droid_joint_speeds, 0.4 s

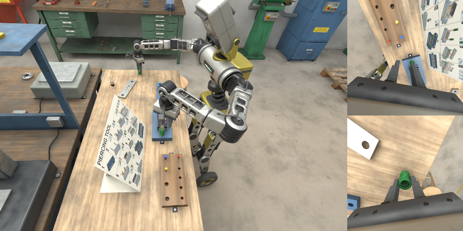R joints 29 68 -24 68 70 -88 -27, 402 -573 52, 0 0 -100, 26 -97 0, 31. L joints 101 52 -89 108 99 -97 101, 419 219 244, 0 1 -100, 70 -71 0, 29. Torso joints 481. Base. Camera 607 769 921, -26 -64 -73, -95 32 5

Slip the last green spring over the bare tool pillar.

[0.06, 0.19, 0.10, 0.54, 0.15, -0.34, 0.23, 1.00, 0.00, 0.00, 0.00, 0.00, 0.00, 0.00, 0.00, 0.74, 0.000, 0.000, 0.000, 0.000]
